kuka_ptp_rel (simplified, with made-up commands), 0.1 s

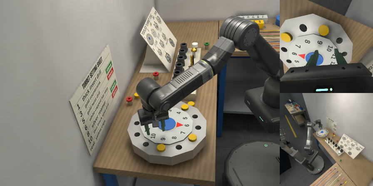R joints -21 55 48 -6 81 110, 700 155 122, -2 -13 -99, 100 3 -3, 52. Torso joints 454. Base. Camera 781 919 895, -5 -80 -60, -98 16 -13

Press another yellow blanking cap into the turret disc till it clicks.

PTP_REL {A1 1.62, A2 -0.41, A3 0.87, A4 0.19, A5 -0.85, A6 -5.39}
